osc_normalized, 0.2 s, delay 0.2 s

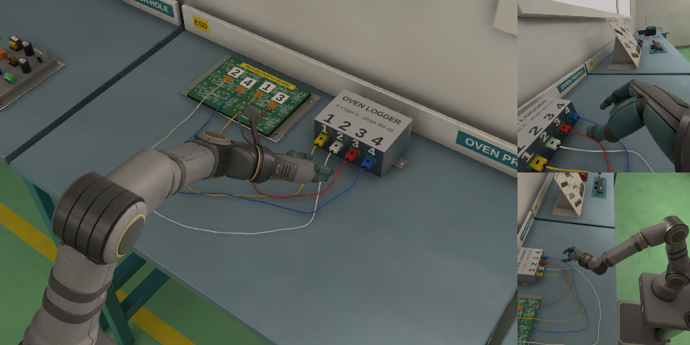R 607 -42 113, 82 3 -58, 3 -100 0, 22, tips 13 15 105, 13 63 106, 5 37 62. Base. Camera -32 -485 965, 49 45 -75, 64 -77 -5

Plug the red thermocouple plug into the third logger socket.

[0.000, 0.000, 0.000, 0.000, 0.000, 0.000, 0.44, 0.000, 0.000, 0.000, 0.000, 0.000, 0.000, 0.000, 0.000, 0.000, 0.000, 0.000, 0.000]
